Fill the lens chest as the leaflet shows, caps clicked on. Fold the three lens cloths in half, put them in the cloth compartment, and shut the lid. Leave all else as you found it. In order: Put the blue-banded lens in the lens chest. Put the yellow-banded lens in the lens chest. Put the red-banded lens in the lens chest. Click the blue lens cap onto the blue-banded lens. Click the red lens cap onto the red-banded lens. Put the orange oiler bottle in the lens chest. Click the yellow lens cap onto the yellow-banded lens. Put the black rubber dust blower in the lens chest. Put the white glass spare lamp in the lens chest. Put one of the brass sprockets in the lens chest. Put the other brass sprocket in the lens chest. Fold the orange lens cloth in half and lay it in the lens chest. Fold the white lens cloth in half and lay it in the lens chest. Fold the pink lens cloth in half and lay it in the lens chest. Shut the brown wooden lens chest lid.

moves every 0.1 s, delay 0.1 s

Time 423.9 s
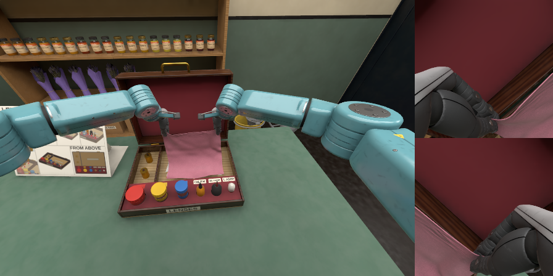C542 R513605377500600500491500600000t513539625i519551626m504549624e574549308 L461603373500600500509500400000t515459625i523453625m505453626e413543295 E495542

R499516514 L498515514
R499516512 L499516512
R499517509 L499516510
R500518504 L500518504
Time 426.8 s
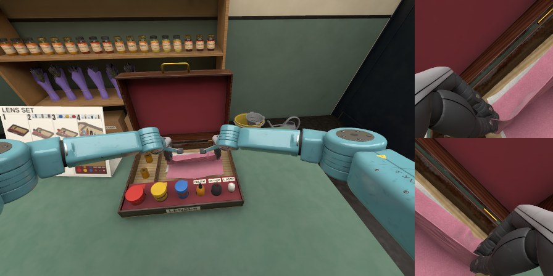C542 R514631366500600500491500600000t513539625i519551626m504549624e577562305 L462629361500600500509500400000t515459625i523453625m505453626e411557292 E495542

R501503497 L501504495e499498500
R500503497 L501504496
R500503496 L501503496
R500503496 L500504495500499501500
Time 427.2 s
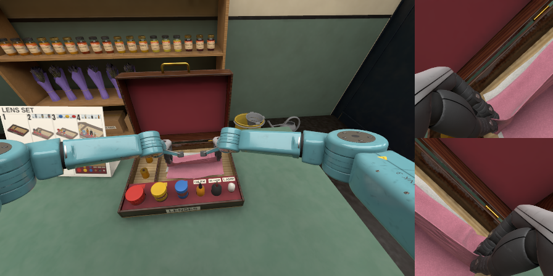C542 R515632365500600500491500600000t513539625i519551626m504549624e578563305 L462631359501600500509500400000t515459625i523453625m505453626e410557292 E495542

R501503496 L500504495
R501504497 L501504496
R501504497 L501504496
R500503497 L500504496
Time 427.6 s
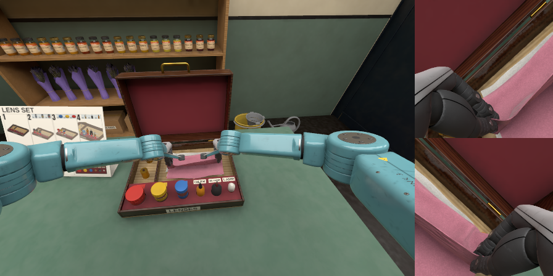C542 R515634363500600500491500600000t513539625i519551626m504549624e578563304 L463632357500600500510500400000t515459625i523453625m505453626e410558291 E495542

R500503496 L500504496
R501503496 L500504496
R501504497 L500505496
R501503497 L500505496
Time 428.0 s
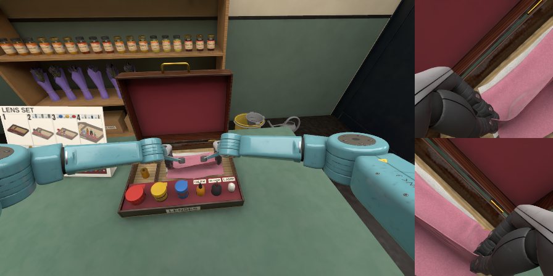C542 R515635362500600500491500600000t513539625i519551626m504549624e579564304 L463634356500600500510500400000t515459625i523453625m505453626e410559291 E495542

R500503497 L500505496
R500503497 L500504496
R500504496 L500504497
R500504496 L500505497
